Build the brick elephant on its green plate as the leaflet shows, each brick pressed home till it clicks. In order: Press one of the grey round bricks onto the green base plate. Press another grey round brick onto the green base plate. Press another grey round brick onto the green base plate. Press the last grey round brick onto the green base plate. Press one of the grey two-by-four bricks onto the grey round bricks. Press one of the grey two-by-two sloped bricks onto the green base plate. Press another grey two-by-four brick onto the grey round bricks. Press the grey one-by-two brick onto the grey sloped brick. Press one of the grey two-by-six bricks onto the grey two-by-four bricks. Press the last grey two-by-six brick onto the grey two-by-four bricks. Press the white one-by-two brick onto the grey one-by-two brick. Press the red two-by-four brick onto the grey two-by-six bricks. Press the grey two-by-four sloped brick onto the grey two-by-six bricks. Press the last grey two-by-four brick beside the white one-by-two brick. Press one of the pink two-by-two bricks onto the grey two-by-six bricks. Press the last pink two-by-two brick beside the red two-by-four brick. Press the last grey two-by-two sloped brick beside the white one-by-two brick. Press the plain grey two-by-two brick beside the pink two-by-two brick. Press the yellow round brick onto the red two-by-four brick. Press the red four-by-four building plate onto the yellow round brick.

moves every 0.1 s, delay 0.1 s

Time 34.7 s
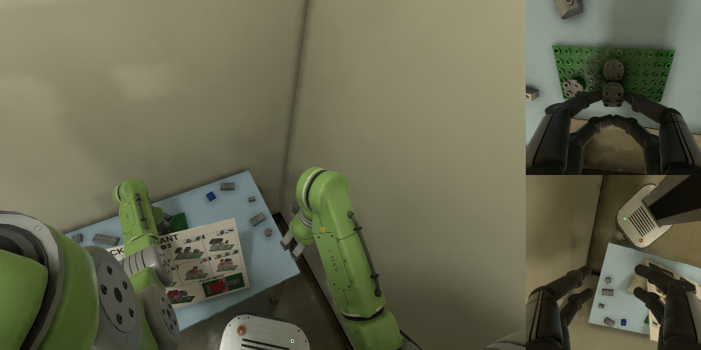C554 R529655309500600500425500434060t518462646i518537647m482537647r482462647e553618240 L404719341503600492592500540025t519519646i518479646m482495641r482505641e440634282

L502502496499501501500
L502506497
L501510498500501500500
L500510500
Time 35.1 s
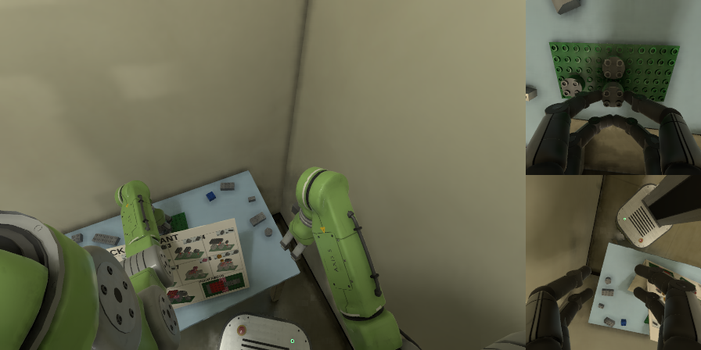C554 R529656309500600500425500434060t518462646i518537647m482537647r482462647e553618240 L404721340502600491592501539025t519519646i518479646m482495641r482505641e440634282

L500508501
L500505500
L500503500
hold
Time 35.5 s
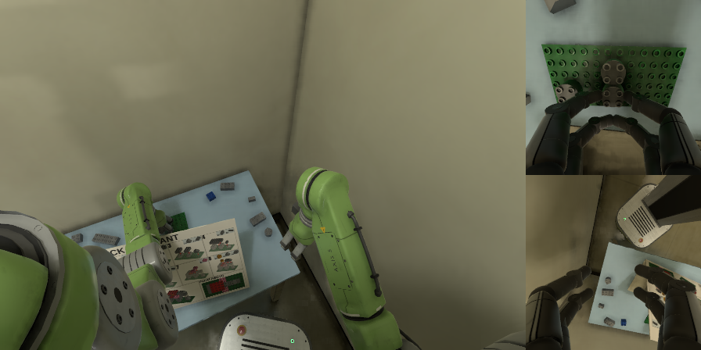C554 R529655309500600500425500434060t518462646i518537647m482537647r482462647e553618240 L404725340503600491592501539025t519519646i518479646m482495641r482505641e439634283

hold
L501499499
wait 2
L501502498
L501505498
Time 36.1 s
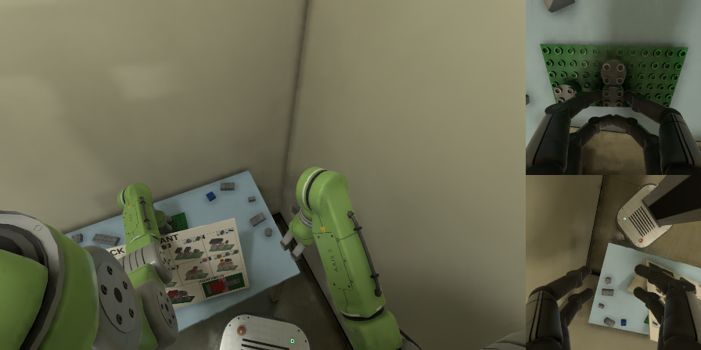C554 R529655309500600500425500434060t518462646i518537647m482537647r482462647e553618240 L404725340503600492592501539025t519519646i518479646m482495641r482505641e439635284

L502509497
L503513495
hold
hold
